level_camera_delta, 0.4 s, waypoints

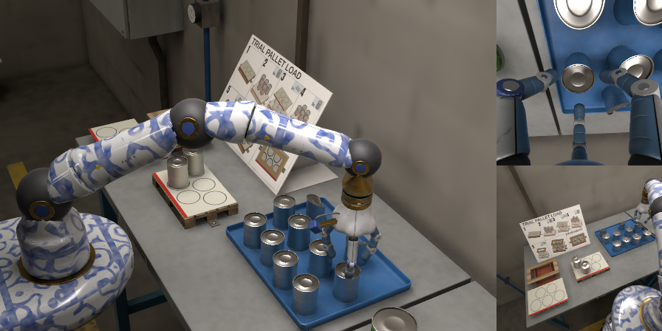R 216 949 1102, -1 100 1, 10 -1 100, 62, tips 0 -39 146, 34 20 147, -34 20 146. Base. Camera 1048, 0 55 84, 100 -1 0

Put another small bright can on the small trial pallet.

R502532499500500500505t500497500i503501500m498501500 B500500500
